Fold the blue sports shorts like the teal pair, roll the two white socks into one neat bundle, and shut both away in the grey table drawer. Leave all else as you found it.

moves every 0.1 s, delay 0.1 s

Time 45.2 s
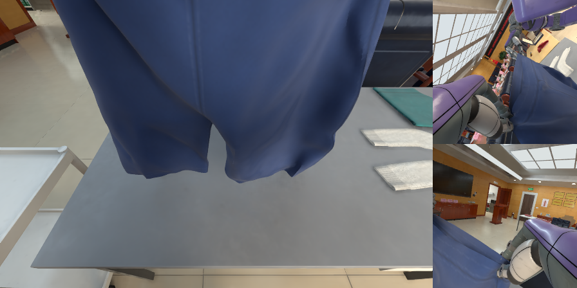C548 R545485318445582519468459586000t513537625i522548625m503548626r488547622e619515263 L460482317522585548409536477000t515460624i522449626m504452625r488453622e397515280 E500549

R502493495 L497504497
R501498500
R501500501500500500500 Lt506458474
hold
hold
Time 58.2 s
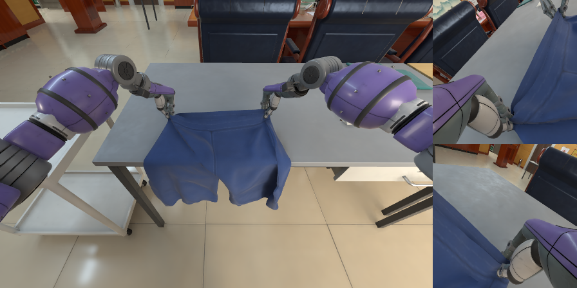C548 R546597377483598494466500594000t514538624i522549625m503548626r488547622e594548290 L461597377500600499442499419000t515459624i522449626m505451626r488453622e418558291 E500549

hold
hold
hold
hold
hold
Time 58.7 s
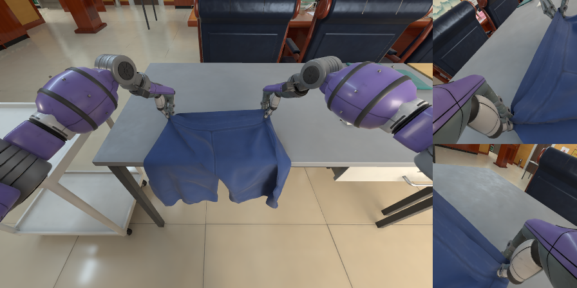C548 R546597377483598494466500594000t514538624i522549625m503548626r488547622e594548290 L461597377500600499442499419000t515459624i522449626m505451626r488453622e418558291 E500549

hold
hold
hold
hold
hold
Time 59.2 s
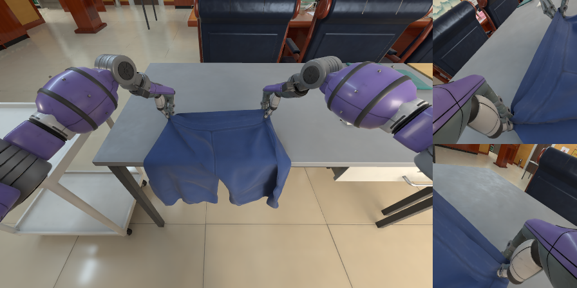C548 R546597377483598494466500594000t514538624i522549625m503548626r488547622e594548290 L461597377500600499442499419000t515459624i522449626m505451626r488453622e418558291 E500549

hold
B501498500
B505492500
B511484500
R504503501 B517476500
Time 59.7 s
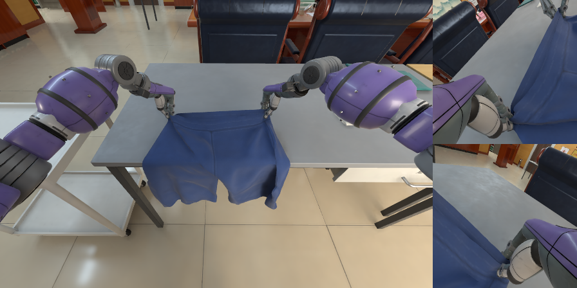C548 R546596377484598494466500594000t514538624i522549625m503548626r488547622e595548290 L461597377500600499442499419000t515459624i522449626m505451626r488453622e418558292 E500549

B520472500
B521470500
B520471500
B517476501
B513482501
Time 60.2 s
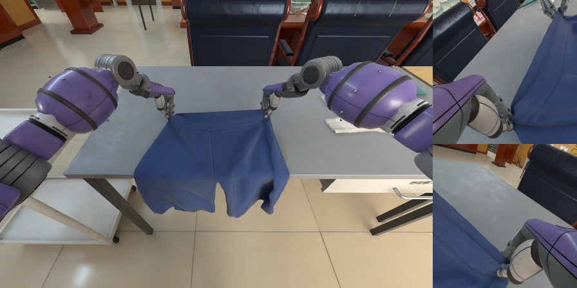C548 R545597377483598494466500594000t514538624i522549625m503548626r488547622e593548289 L460597377500600499442499419000t515459624i522449626m505451626r488453622e417558291 E500549

B507490500
B504497499
B510501500
B523501500
L498503504500499500500 B536500500
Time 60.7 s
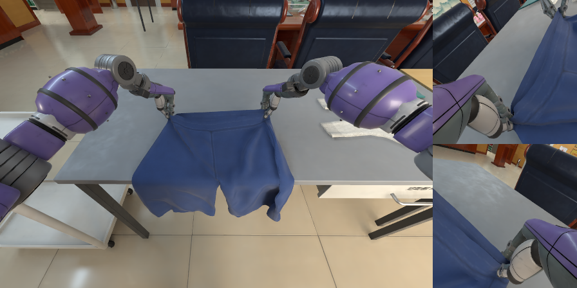C548 R546596377484598494466500594000t514538624i522549625m503548626r488547622e594549291 L461596377500600499442500419000t515459624i522449626m505451626r488453622e418558292 E500549

B547500500
B554500500
B560500499
B563500499
B564500500
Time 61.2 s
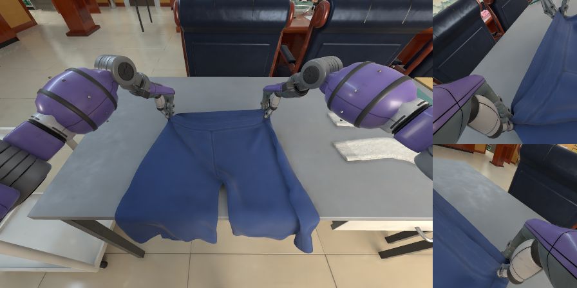C548 R546596377483598494466500594000t514538624i522549625m503548626r488547622e594548290 L460597377500600499442500419000t515459624i522449626m505451626r488453622e418558291 E500549

B561500500
B554499500
B544499499
B535500499
B524501500
